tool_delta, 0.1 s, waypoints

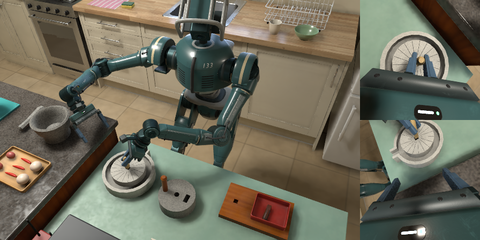R -421 926 927, 49 76 -43, -66 0 -75, 110. L -281 968 792, -62 77 -14, -22 0 98, 18. Base. Camera 1076, -3 68 73, 100 5 0

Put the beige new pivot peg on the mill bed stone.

R500499501500500499500 L496500504500500500482 B500500500
